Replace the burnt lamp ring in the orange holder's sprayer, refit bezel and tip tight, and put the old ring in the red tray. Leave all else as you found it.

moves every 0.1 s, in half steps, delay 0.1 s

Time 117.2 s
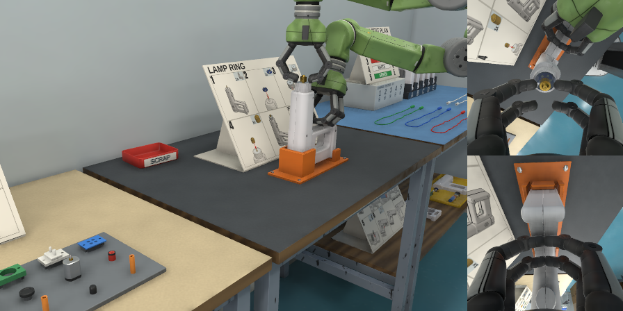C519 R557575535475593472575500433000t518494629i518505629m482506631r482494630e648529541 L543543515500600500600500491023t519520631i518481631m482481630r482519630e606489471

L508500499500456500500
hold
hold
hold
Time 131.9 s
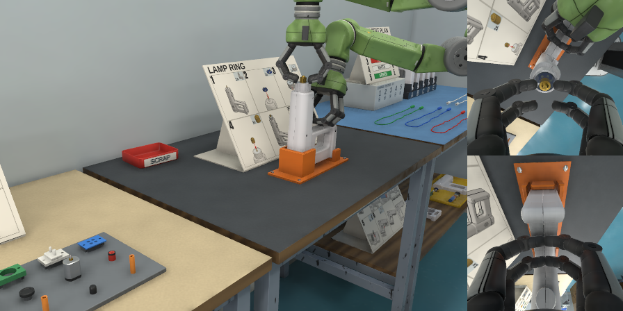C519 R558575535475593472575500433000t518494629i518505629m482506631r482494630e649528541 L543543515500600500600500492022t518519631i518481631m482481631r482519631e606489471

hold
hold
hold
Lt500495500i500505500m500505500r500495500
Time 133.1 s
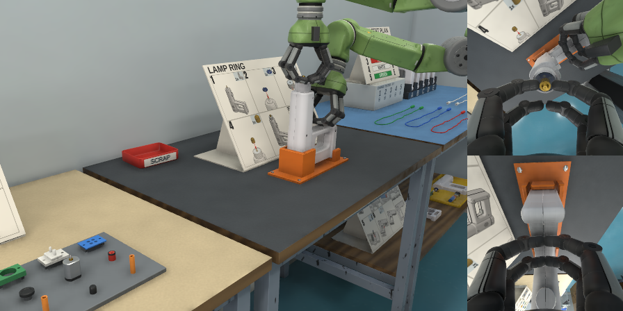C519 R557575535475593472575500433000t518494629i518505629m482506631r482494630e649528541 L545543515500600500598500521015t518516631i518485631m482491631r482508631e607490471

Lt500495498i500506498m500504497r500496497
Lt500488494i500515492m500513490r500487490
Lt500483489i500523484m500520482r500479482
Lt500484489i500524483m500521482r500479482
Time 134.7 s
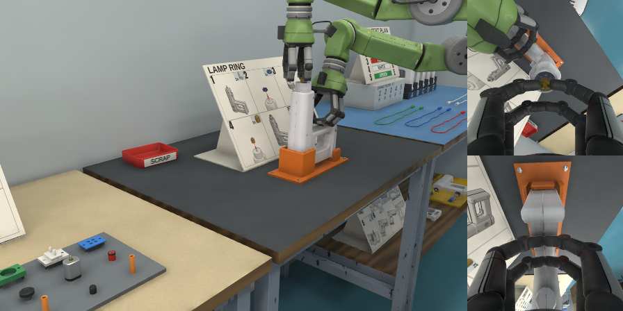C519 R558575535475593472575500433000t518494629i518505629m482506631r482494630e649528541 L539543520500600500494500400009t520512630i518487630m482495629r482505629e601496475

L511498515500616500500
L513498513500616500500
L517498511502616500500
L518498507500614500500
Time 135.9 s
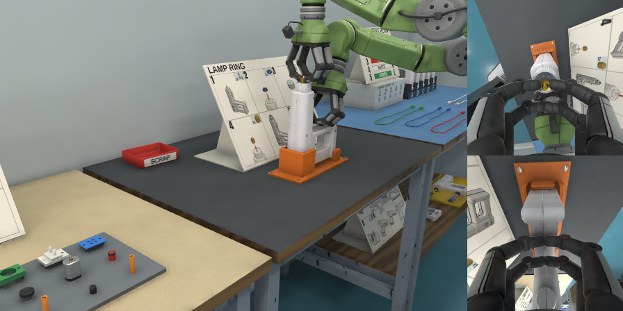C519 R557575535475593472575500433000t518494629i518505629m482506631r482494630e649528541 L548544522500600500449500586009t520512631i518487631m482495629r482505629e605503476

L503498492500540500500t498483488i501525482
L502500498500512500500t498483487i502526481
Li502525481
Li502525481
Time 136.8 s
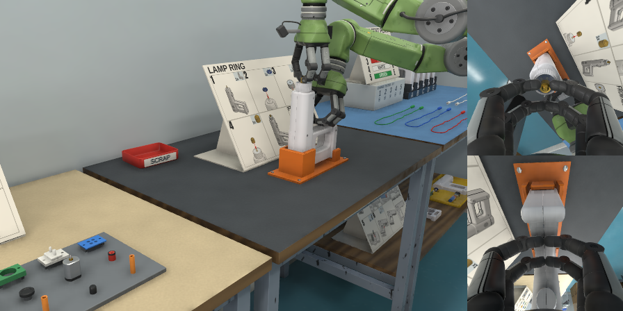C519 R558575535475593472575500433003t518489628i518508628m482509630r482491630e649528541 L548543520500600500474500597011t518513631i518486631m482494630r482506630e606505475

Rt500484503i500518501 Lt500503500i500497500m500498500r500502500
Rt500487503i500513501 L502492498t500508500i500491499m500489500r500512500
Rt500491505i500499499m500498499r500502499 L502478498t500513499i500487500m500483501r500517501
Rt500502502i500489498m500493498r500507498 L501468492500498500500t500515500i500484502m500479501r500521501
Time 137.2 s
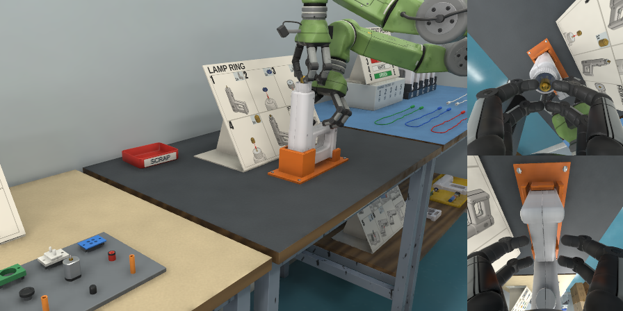C519 R558575535475593472575500433048t518468631i518532630m482527630r482472630e649529541 L548543521500600500475500597019t518518632i518482631m482490629r482510630e606504475

Rt500502500i500497500m500501500r500499500 L503470482500494500500t500514505i500484509m500480506r500520506
R506486502t500506497i500499501r500497501e498502500 L505478458500486500500t500508504i500490506r500514505e510482475
R512464507t500503497i500499500m500501500r500499500 L507486427500474500500i500496502
R515448513t500501498i500501501m500502501r500498501 L508490401500464500500
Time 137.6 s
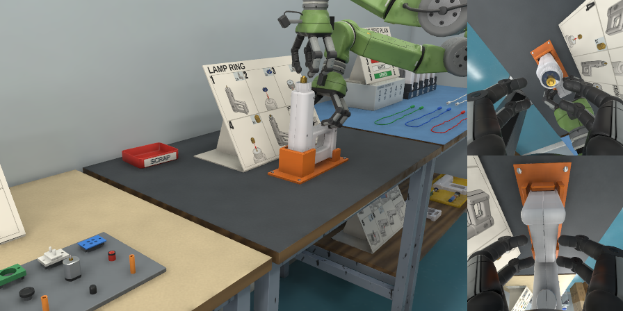C519 R558575535475593471575500434043t518468632i518527630m482526630r482474630e649529541 L548538517500600500470500595055t518535635i518464637m482467634r482533635e607500473

R517440515t500502500 L507492387500458500500i500501498
R517438515 L507494385500458498500t501499499
R517440517t500502500 L507498389498458498500t501500500
R517440517 L506500405498464498500
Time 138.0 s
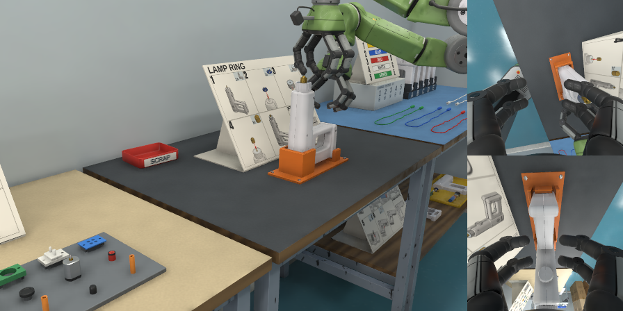C519 R561563539475592472575500433041t518471631i518528631m482527631r482472630e650527542 L549536494500600501444499583054t518535635i518465635m482465636r482535635e614500460

R517438519 L503500428498474498500t500501501
R517442517 L503500456498484498500
R515450515 L503500482498492500500
R511464509
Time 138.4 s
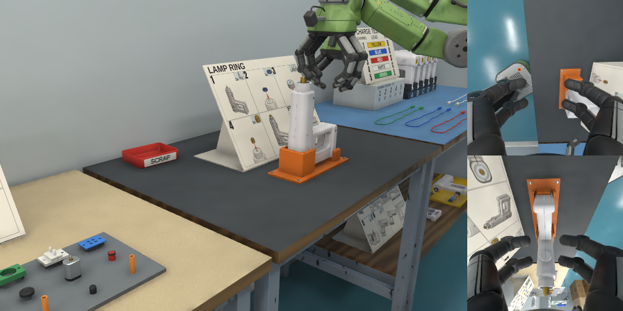C519 R565550542475592472575500433040t518472631i518528631m482528631r482472631e649523543 L550536479500600501428500569055t519536635i518465635m482465636r482535635e618500453

R506482504
hold
hold
L502498498
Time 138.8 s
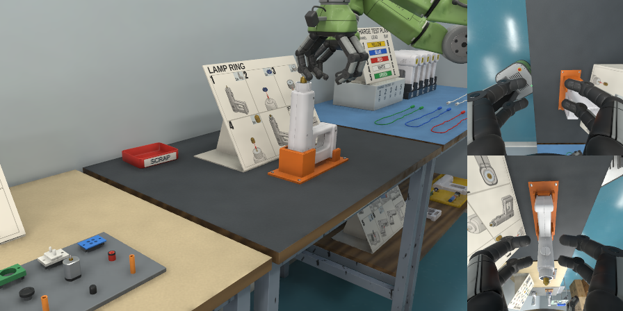C519 R566545544475593472575500433040t518472631i518528631m482528631r482472631e648521543 L550536478500600500427500569055t519536636i518465635m482465636r482535635e618500453

hold
hold
hold
hold
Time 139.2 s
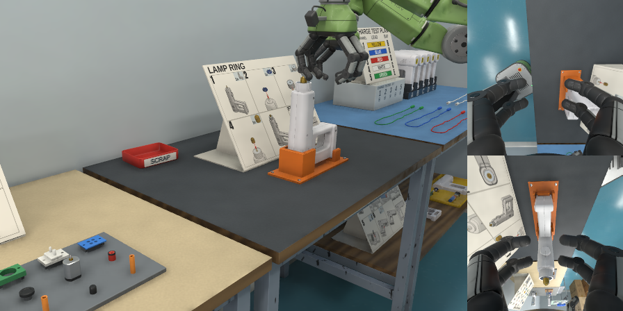C519 R566545544475593472575500434040t518472631i518528631m482528631r482472631e648521543 L550536478500600500427500569055t519536636i518465635m482465636r482535635e618500453

hold
hold
hold
hold
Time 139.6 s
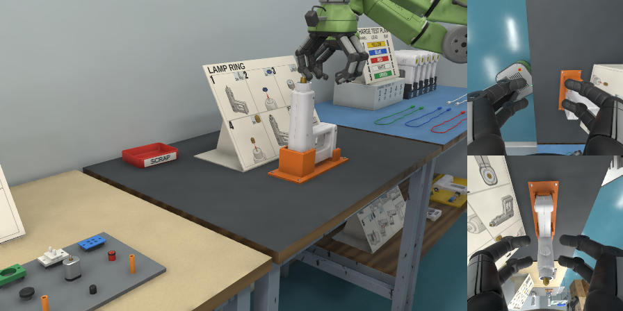C519 R566545544475593472575500434040t518472631i518528631m482528631r482472631e648521543 L550536478500600500427500569055t519536636i518465635m482465636r482535635e618500453

done
